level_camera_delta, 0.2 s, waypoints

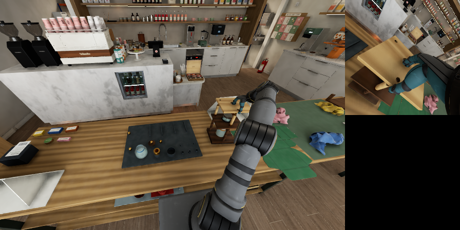R 399 441 564, -3 100 1, -3 -1 100, 64, tips 13 2 105, 19 79 106, 6 79 105. Base. Head -9 41. Camera 1571, 0 66 75, 100 0 0

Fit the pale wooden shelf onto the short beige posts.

R500507500500500500485t501515500i502494500m498492500 B500500500 E501500
